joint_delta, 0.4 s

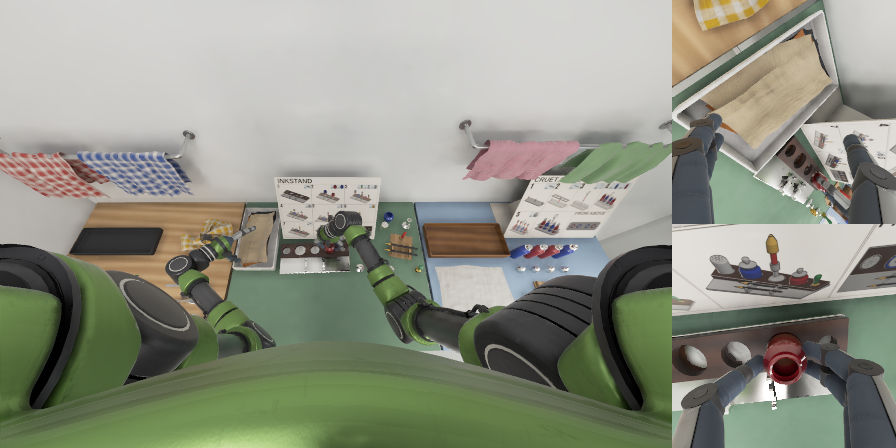R joints -26 6 80 37 -71 108, 453 30 60, 0 -1 -100, 0 -100 1, 39, tips 0 -28 145, 12 28 147, -12 28 147. L joints 51 -7 93 74 -87 83, 435 369 127, 47 -32 -83, 64 -53 56, 126, tips 0 75 145, 12 -74 147, -12 -74 147. Torso joints 773. Base. Head 0 63. Camera 97 2 959, 46 0 -89, 0 -100 0

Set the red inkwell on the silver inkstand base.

R503501492509502487485t500506499i500494499m500494499 Lt500500500i500501500m500500500 B500500500
